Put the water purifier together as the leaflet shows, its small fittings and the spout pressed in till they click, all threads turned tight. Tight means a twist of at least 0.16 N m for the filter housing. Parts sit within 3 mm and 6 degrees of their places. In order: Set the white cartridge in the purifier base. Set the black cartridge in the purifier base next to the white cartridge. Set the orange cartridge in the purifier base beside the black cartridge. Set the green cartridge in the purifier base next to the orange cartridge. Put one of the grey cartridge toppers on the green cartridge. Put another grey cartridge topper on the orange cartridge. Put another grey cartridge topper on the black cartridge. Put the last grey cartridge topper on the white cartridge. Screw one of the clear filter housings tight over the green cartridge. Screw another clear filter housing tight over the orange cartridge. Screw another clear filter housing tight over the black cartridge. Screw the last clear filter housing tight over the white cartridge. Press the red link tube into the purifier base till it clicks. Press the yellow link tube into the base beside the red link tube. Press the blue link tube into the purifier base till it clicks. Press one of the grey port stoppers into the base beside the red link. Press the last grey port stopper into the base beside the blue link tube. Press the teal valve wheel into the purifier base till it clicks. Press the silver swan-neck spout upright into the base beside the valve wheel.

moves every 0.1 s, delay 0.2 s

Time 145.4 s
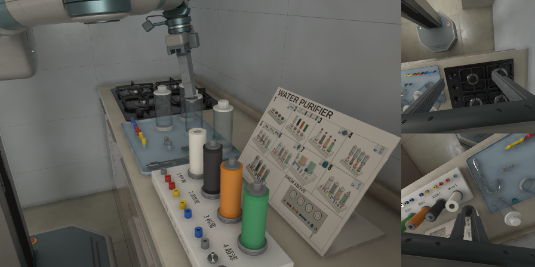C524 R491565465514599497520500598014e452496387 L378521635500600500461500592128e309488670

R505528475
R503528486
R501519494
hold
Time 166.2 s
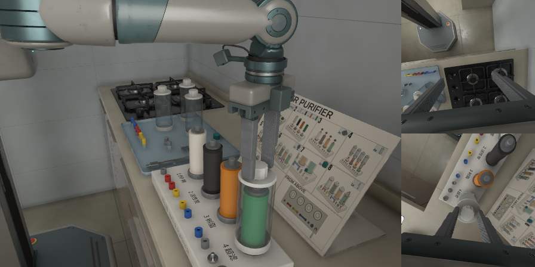C524 R524575382500600500548500588049e439503373 L379521635500600500461500592128e309488670

hold
R498499501500488500500
R498499501500496499460
R498499501500499499460
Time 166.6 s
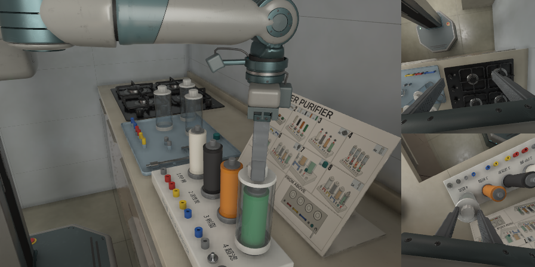C524 R524575383500600501515500599049e439503373 L379521635500600500461500592128e309488670

R499499500500500500460
R499498501500500500500
R499499501500504500500e502496503
R499499501500522500500
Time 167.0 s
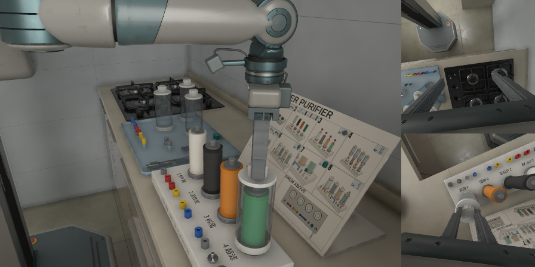C524 R524575382500600500514500599034e439503373 L378521635500600500461500592128e309488670

R499499501500544500500
R499499501500561500500
R499499502500569500500
R499499502501572500500
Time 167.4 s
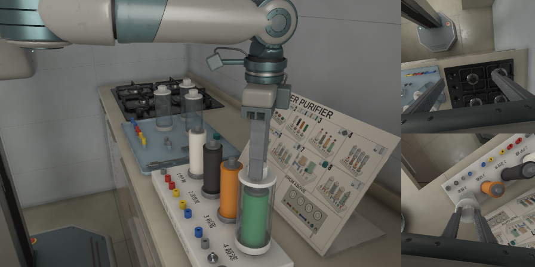C524 R524575382500600500557500582034e439502373 L378521635500600500461500592128e309488670

R499499502501573500500
R499499502501573500500e501498502
R499499502501573500500
R499499502501573500500
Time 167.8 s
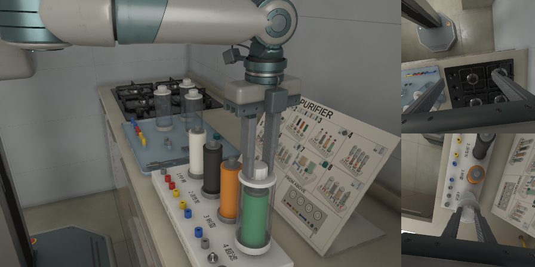C524 R524575382500600500596500527034e439503373 L379521635500600500461500592128e309488670

R499499502501573500500
R499499502501573500500
R499499502501573500500
R499499502501573500500e501498502
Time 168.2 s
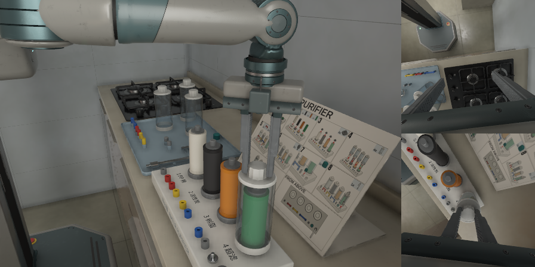C524 R524575382500600500587500450034e439503373 L378521635500600500461500592128e309487670

R499499502501573499500
R499499502501573499500
R499499502501574499500
R499499502501574499500
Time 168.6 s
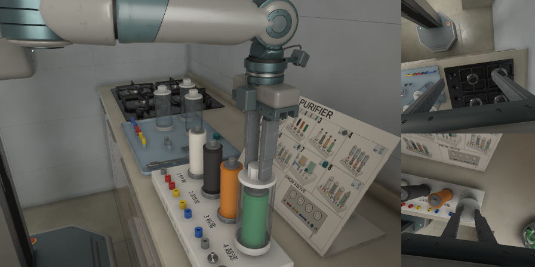C524 R524575382500600500525500403034e440502373 L379521635500600500461500592128e309487670

R499499502501573499500
R499499502501573499500e500498501
R499499502501573499500
R499499502500573499500
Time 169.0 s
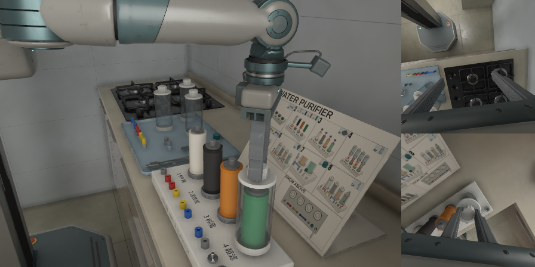C524 R524576382500600500448500415034e440502373 L379521635500600500461500592128e309487670

R499499502500573499500
R499499502500573499500
R499499502500573499500
R499499502500573499500
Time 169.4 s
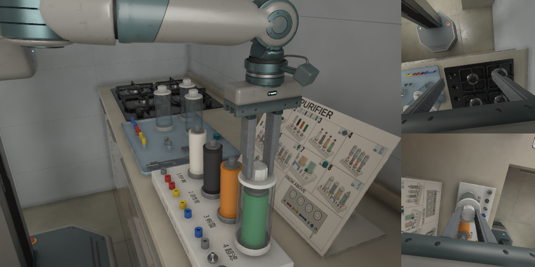C524 R524576382500600500402500478034e440502373 L379521635500600500461500592128e309488670

R499499502500573499500e501498501
R499499502500573500500
R499499502500570500500
R499499502500551500500
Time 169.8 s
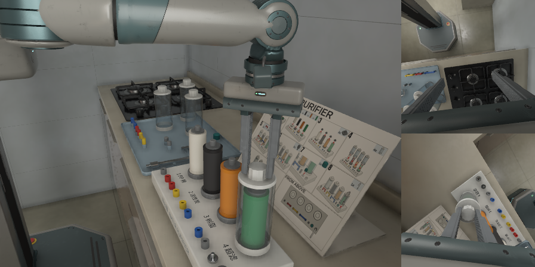C524 R524576382500600500416500555034e439502373 L379521635500600500461500592128e309487670

R499499502500530500500
hold
hold
hold
